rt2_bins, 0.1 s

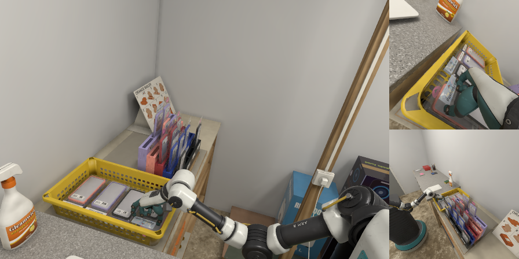R 608 -300 899, 0 0 -100, 100 -5 0, 50, tips 15 9 124, 21 42 63, 4 107 125, -10 38 59, -21 38 54. Base. Camera 422 382 1650, 9 -89 -45, -98 -16 13

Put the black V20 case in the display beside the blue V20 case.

0 128 128 128 128 128 128 152 128 129 128 128 128 128 128 127 128 128 128 128 128 128 128 128 128 128
